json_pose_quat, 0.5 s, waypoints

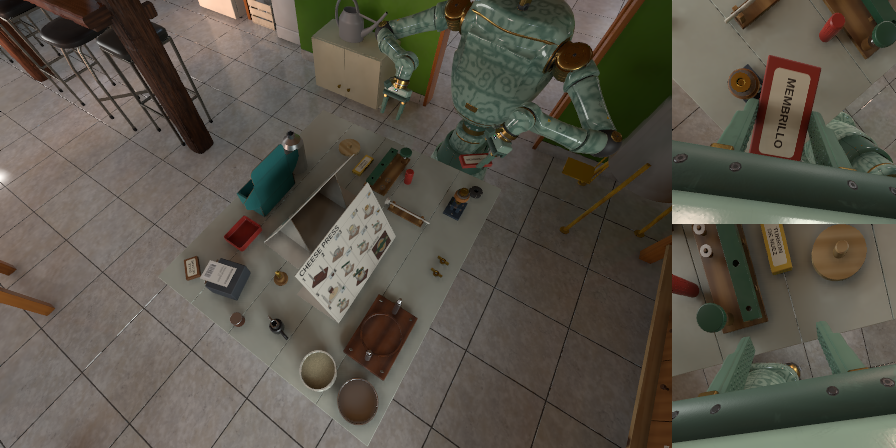R 443 -225 180, 40 7 -91, 17 -99 -1, 69. L 446 213 238, 31 -26 -91, -64 -77 0, 55. Base. Camera 1353 462 1156, -31 -39 -87, -74 68 -4
{"right": {"position": [0.443, -0.225, 0.180], "rotation": [0.021, -0.974, -0.081, -0.209], "gripper": 0.069}, "left": {"position": [0.446, 0.213, 0.238], "rotation": [0.072, 0.920, -0.332, 0.197], "gripper": 0.055}, "base": [0.000, 0.000, 0.000]}

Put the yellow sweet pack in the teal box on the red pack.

{"right": {"position": [0.443, -0.224, 0.181], "rotation": [0.020, -0.974, -0.081, -0.210]}, "left": {"position": [0.446, 0.214, 0.238], "rotation": [0.073, 0.920, -0.332, 0.197], "gripper": 0.045}, "base": [0.036, -0.079, 0.097]}
